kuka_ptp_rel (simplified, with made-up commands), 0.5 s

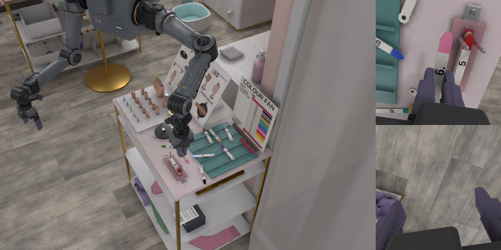R joints 16 1 3 76 -10 -92 6, 526 -261 696, 0 0 -100, 0 -100 0, 94. L joints 90 77 -108 77 -73 4 150, 414 612 863, 0 0 -100, 86 -50 0, 13. Torso joints 478. Base. Camera 1297 1164 2097, -60 -36 -71, -51 86 0

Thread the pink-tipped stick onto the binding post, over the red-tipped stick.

L: PTP_REL {A1 -0.18, A2 -2.64, A3 0.90, A4 -0.66, A5 -0.74, A6 -0.02, A7 1.96}
L: GRIP(0.0)
